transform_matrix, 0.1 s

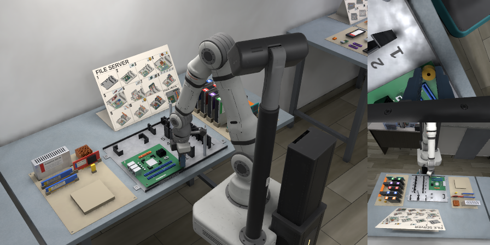R 382 22 34, 0 0 -100, -86 51 0, 20. Base. Camera -563 945 1208, 57 -57 -59, -71 -70 -1
matrix: -0.515 -0.857 0.000 0.382 -0.857 0.515 0.001 0.022 -0.001 0.000 -1.000 0.034; gripper: 0.020
base: 0.000 0.000 0.000

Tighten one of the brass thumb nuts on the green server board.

matrix: -0.528 -0.849 0.000 0.383 -0.849 0.528 0.000 0.022 -0.001 0.000 -1.000 0.034; gripper: 0.000
